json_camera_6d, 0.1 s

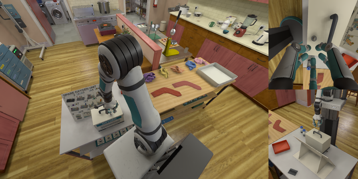R -187 167 835, 0 64 77, 43 -70 57, 33, tips 0 -25 147, 23 -8 147, 15 20 147, -15 20 147, -23 -8 146. Base. Camera 1018, 0 -64 -77
{"arm": {"position": [-0.187, 0.167, 0.835], "rotation": [-0.902, -0.330, 0.278, 0.432, -0.697, 0.572], "gripper": 0.033, "thumb": [0.000, -0.025, 0.147], "index": [0.023, -0.008, 0.147], "middle": [0.015, 0.020, 0.147], "ring": [-0.015, 0.020, 0.147], "little": [-0.023, -0.008, 0.146]}, "base": [0.000, 0.000, 0.000]}

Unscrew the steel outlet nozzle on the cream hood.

{"arm": {"position": [-0.209, 0.178, 0.839], "rotation": [-0.872, -0.378, 0.310, 0.489, -0.672, 0.556], "gripper": 0.034, "thumb": [0.000, -0.025, 0.147], "index": [0.024, -0.008, 0.147], "middle": [0.015, 0.020, 0.147], "ring": [-0.015, 0.020, 0.147], "little": [-0.024, -0.008, 0.146]}, "base": [0.000, 0.000, 0.000]}
